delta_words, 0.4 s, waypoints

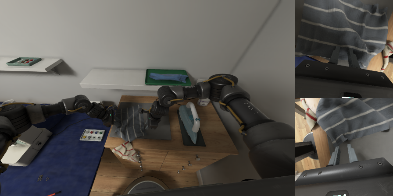R -2 591 331, -32 95 7, -3 -8 100, 24. L -208 636 379, 49 87 11, 22 0 -98, 26. Base. Head -5 45. Camera 1524, 0 71 71, 100 0 0

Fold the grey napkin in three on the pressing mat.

R left 3 up 11 away 52 tipaway 5 ccw 5 tipleft 1 L left 1 down 1 tipaway 0 open 1 B500500500
